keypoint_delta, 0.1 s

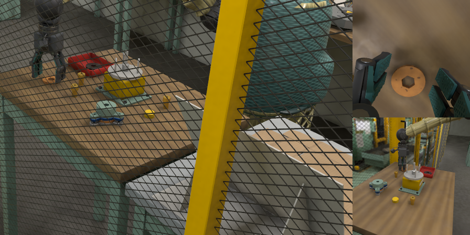R -343 693 1543, 0 100 0, -96 0 28, 72. Camera 726, 5 46 89, 99 -12 0

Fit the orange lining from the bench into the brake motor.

R500513499
